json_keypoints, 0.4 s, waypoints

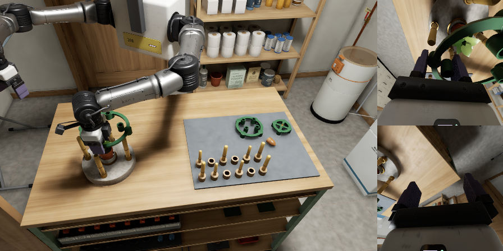R 619 -234 281, 0 0 -100, 0 -100 0, 94. L 652 163 206, -1 0 -100, -92 -40 0, 48. Base. Camera 1030 642 882, -63 -26 -73, -40 92 2
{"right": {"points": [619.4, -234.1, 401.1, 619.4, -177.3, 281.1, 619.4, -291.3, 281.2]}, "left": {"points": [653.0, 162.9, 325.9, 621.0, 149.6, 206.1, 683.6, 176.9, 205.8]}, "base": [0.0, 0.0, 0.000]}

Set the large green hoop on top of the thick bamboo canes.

{"right": {"points": [619.1, -234.2, 401.2, 619.1, -177.2, 281.2, 619.1, -291.2, 281.2]}, "left": {"points": [670.0, 148.1, 317.9, 643.1, 136.9, 197.8, 696.9, 160.4, 197.9]}, "base": [-0.1, 0.2, 0.000]}
